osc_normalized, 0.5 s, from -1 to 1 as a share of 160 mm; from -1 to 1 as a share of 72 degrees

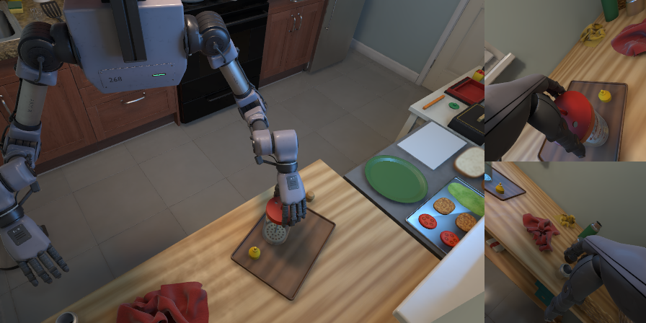R 440 -299 198, 0 0 -100, 86 50 0, 96, tips 15 -12 123, 26 105 124, 5 106 125, -16 106 122, -40 102 103. L 439 358 160, 0 1 -100, -100 6 0, 95, tips 15 10 124, 25 -100 125, 5 -100 125, -15 -95 122, -38 -94 107. Base. Camera 927 12 998, -63 25 -74, 30 95 7

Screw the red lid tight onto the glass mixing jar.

[0.000, 0.000, 0.000, 0.000, 0.000, 0.000, -1.00, 0.000, 0.000, 0.000, 0.000, 0.000, 0.000, 0.000, 0.000, 0.000, 0.000, 0.000, 0.000, 0.000, 0.000, 0.000, 0.000, -0.004, -0.006, 0.004, 0.000, -0.777, -0.66, 0.000, 0.000, 0.000, -0.001, -0.007, -0.001, 0.000, 0.000, 0.000, 0.000, 0.000, 0.000, 0.000, 0.000, 0.000, 0.000, 0.000, 0.000]
